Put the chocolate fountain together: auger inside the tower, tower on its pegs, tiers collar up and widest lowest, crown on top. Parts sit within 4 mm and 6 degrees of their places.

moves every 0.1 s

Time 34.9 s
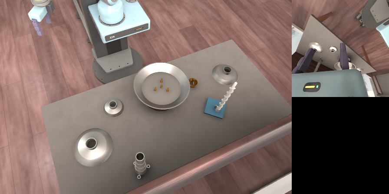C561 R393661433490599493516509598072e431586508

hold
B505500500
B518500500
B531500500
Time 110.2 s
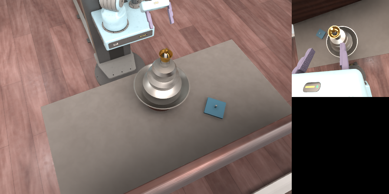C561 R506639406527565429407499464072e459584514

R498495506
R498497503
hold
R500500500
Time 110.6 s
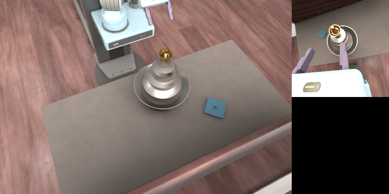C561 R506638408528565429407500463072e456584515

hold
hold
hold
hold
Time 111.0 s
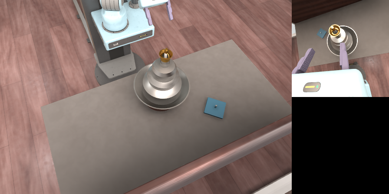C561 R506638408528565429407500463072e456584515

hold
hold
hold
hold
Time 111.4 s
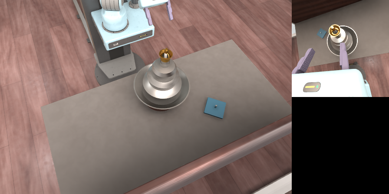C561 R506638408528565429407500463072e456584515

done
